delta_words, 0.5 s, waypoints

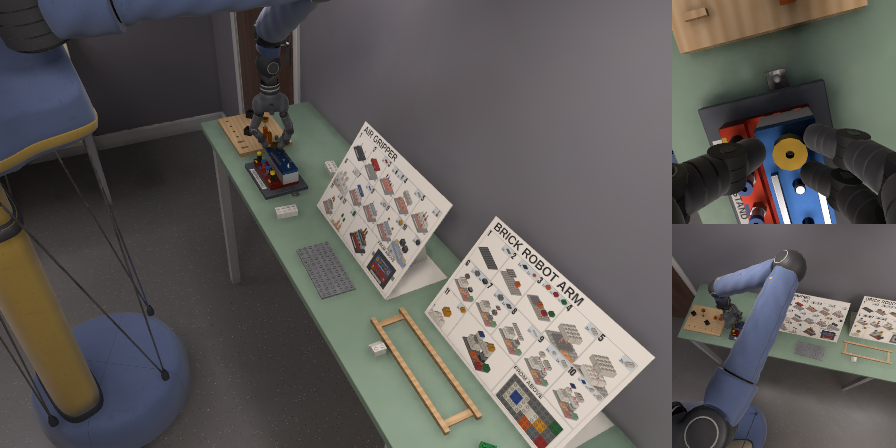R -175 903 1469, 0 100 -1, 99 0 16, 27, tips 0 -25 177, 15 24 178, -15 24 178. Base. Camera 1004, 2 65 76, 100 -4 0

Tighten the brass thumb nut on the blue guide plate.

R tipaway 0 close 24t500513497i500489498m500487498 B500500500
